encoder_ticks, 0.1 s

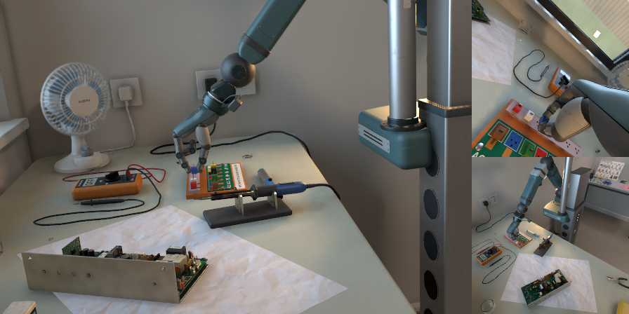R joints -83 33 107 2 4, 110 592 49, -4 3 -100, 17 99 3, 1, tips 15 33 124, 18 55 125, 6 44 65. Torso joints 491. Base. Camera -1140 653 417, 95 -12 -27, -15 -98 -9
1098,2421,3264,2068,2093,1,15,33,124,18,55,125,6,44,65,491,0,0,2048

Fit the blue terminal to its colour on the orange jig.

1091,2386,3295,2072,2099,0,18,48,119,19,40,119,6,44,64,491,0,0,2048
